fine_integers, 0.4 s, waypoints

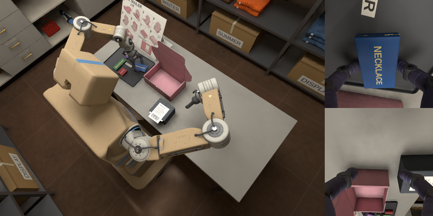R 413 -234 148, 0 35 -94, -100 0 0, 64, tips 0 -41 146, 0 40 147. L 435 259 20, 7 -20 -98, 94 34 0, 52, tips 0 34 146, 0 -35 147. Base. Camera 15 -493 1125, 24 34 -91, 68 -73 -9
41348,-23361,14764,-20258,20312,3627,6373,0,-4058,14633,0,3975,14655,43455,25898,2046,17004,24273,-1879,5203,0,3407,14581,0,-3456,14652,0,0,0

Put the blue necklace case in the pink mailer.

41361,-23362,14758,-20258,20310,3627,6397,0,-4046,14633,0,4006,14658,43493,25857,4422,17168,24163,-1891,3486,0,1648,14168,0,-1110,14081,1,-3,0
